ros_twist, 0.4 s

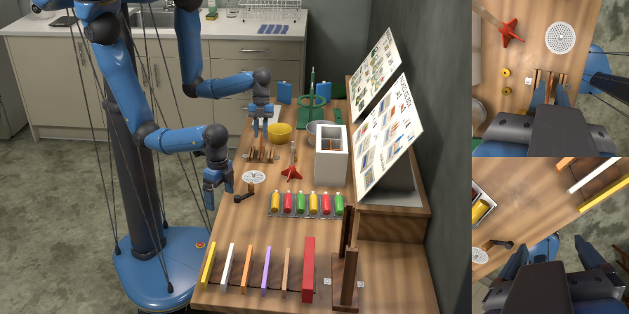R 519 -248 141, 0 0 -100, 0 -100 0, 94. L 401 199 118, 11 -23 -97, -91 -41 0, 22. Base. Camera 1268 -1237 1063, -48 70 -53, 84 55 -3

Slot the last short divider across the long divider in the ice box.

right_twist: {linear: {x: 0.000, y: 0.000, z: 0.000}, angular: {x: 0.00, y: 0.00, z: 0.00}}
right_gripper: {position: 0.094}
left_twist: {linear: {x: 0.000, y: 0.000, z: -0.050}, angular: {x: 0.00, y: 0.00, z: 0.00}}
left_gripper: {position: 0.022}
cmd_vel: {linear: {x: 0.000, y: 0.000}, angular: {z: 0.000}}
